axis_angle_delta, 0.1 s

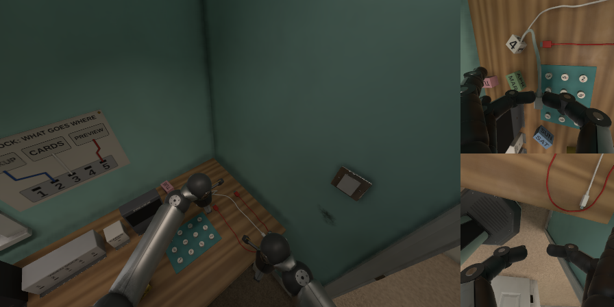R 338 -120 888, 13 -1 -99, 84 -54 12, 24, tips 0 -22 129, 23 101 131, 0 20 131, -23 101 131. L 551 117 955, 35 9 -93, -79 -51 -34, 7, tips 0 15 129, 23 -76 146, 0 -10 131, -23 -77 145. Base. Head 0 44. Camera 135 0 1633, 72 0 -70, 0 -100 0

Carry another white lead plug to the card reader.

right position: 0.0 0.0 0.0; gripper: 2.4; thumb: 0.0 0.1 -0.1; index: 0.0 0.2 -0.2; middle: 0.0 0.0 0.0; ring: 0.0 0.2 -0.2
left position: -0.3 -1.5 0.0; rotation: 0.03 0.00 -1.00 0.8; gripper: 0.0; thumb: 0.0 -0.7 -0.4; index: 0.0 0.0 0.0; middle: 0.0 1.2 -0.7; ring: 0.0 0.0 0.0
base: 0.3 0.7 0.6
head: 0.1 0.0
